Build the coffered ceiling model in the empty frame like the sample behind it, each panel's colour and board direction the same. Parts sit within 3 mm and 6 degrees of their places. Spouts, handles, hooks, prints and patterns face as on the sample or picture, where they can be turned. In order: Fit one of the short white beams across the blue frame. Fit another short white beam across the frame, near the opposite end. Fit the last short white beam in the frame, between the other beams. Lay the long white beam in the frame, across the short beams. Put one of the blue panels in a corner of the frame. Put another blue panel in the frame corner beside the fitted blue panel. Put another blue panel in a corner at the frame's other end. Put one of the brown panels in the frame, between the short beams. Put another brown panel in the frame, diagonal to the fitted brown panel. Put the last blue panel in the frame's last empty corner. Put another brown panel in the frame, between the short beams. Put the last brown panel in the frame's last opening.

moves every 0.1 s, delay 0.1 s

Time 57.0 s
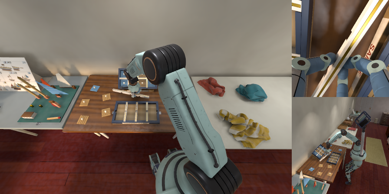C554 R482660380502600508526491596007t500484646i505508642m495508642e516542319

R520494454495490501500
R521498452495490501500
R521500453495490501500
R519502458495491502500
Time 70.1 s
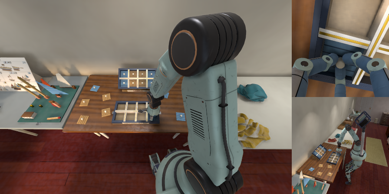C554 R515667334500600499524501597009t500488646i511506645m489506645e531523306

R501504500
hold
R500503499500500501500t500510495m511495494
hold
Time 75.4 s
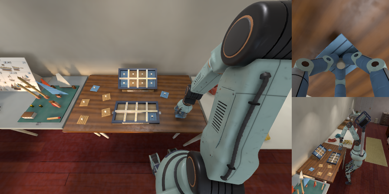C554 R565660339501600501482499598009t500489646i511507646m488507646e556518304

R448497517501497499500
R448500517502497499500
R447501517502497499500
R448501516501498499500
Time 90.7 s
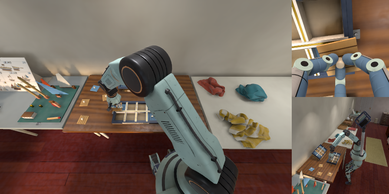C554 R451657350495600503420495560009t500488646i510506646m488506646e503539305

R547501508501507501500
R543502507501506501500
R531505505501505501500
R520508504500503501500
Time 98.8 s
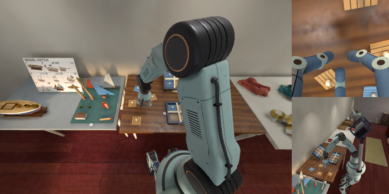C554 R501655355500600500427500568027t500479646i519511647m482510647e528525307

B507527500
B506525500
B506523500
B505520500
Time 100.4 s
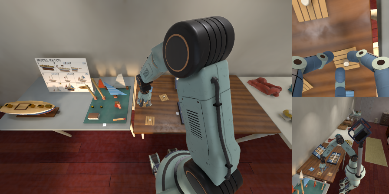C554 R501655355500600500427500568027t500479646i519511647m482510647e528525307

R498503515
R497507522
R496509526
R496511521
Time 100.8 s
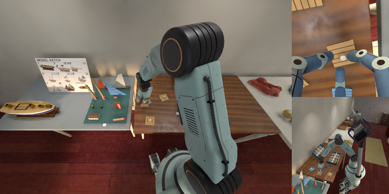C554 R500657362500600500427501568027t500479646i519511647m482510647e527528310

R498511513
R499506506
hold
hold
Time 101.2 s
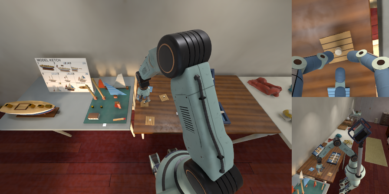C554 R499660367500600500427500568027t500479646i519511647m482510647e525533315

hold
R502506499
R503513499500499500500
R503517500
R502517500t500505500i494497500m505497500
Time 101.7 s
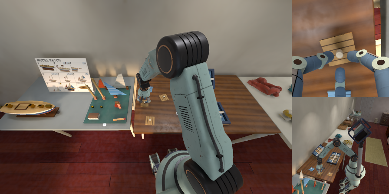C554 R500664367500600500426500567027t500479646i519511647m482510647e525534316

R501515500t500503500i498499499m502499499
R500513499t500505498i493496497m507496497
R500508499t500504500i495497500m504498500
Ri497498501
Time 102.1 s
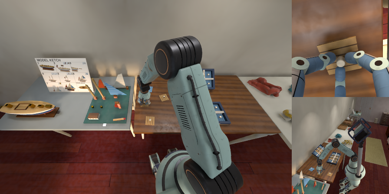C554 R500670367500600500426500567016t500484645i513508645m486508645e524538319

Rt500502501i498499501m502499501
Rt500499500i499499500m504498500
Rt500503499i495497498m504497498
Rt500507496i490494494m509495494
Rt500511494i486492491m512493492
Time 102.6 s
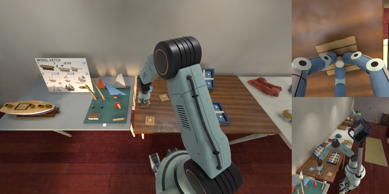C554 R500670367500600500426500567011t500485646i511506647m489506646e524539319

Ri487493492
R500498500t500510496i488493493
R501490500
R503481500
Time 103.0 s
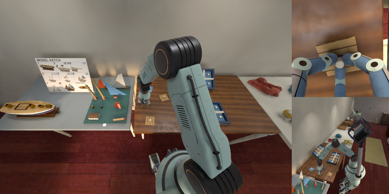C554 R500670366500600500426500567009t500486646i510506646m489506645e524538319

R514473497
R527471493
R539479489499501500500
R546490487499501499500
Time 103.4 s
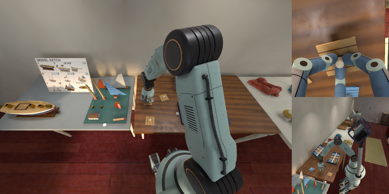C554 R509658365500600500426500568009t500486646i510506646m489506646e529530314

R550496488499500498500
R551499487498500499500
R552500486498500499500
R551500486t500510495i489492493
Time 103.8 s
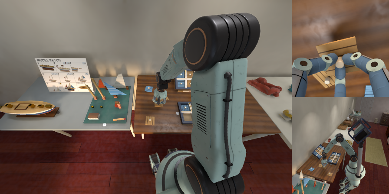C554 R531657359501600498427502568009t500486646i510506646m489506646e540524310

R551500486499501498500
R551500487498501498500
R551500487
R551500487499500498500
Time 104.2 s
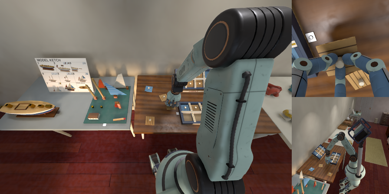C554 R554657353502600496427504568009t500486646i510506646m490506645e549521308

R551500487499500498500
R551500487
R552500486498501498500
R551500487
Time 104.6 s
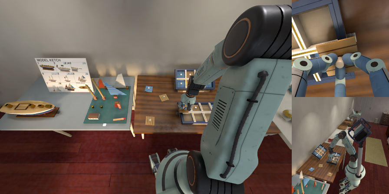C554 R577657347503600495427506568009t500486646i510506646m490506645e560520307

R552500487499500498500
R552500487499500498500
R551501487
R551501487498500498500
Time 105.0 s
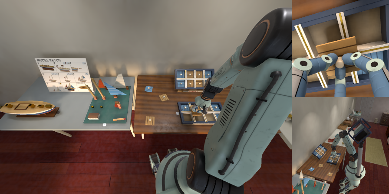C554 R600657341504600493428508569009t500486646i510506646m490506645e570521306

R550501488i489491493m510493494
R545502489
R535506492499501499500
R522508495
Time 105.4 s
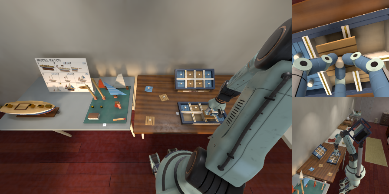C554 R620658336505599491428510569009t500486646i510506646m489506646e581523305

R510506498t500509496i492493495m508495496
Rt500507496i494494496m506496497
R500500500500500499500
hold
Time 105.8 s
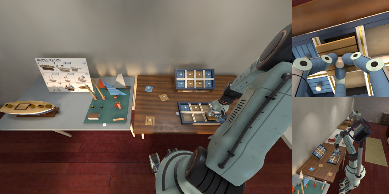C554 R624660335506599491429511569010t500486646i511506646m489506646e585526306

R499500500
R498501498500500499500
R497502496500500498500
R498505496
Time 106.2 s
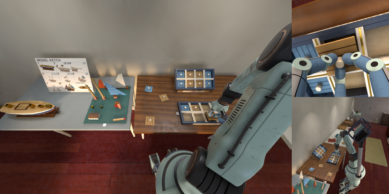C554 R624660334507599491429512569010t500486646i511506646m489506646e585526306

R499506499
R499505501
R497503503501500500500
R498504502502500502500
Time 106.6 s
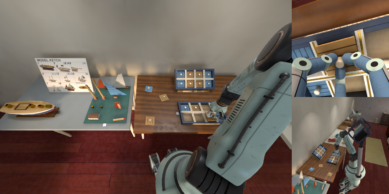C554 R623662334508599491429512569010t500486646i511506646m489506646e585526307

R500505499503500503500
R502508498504500504500
R502509498505500505500
R502509498
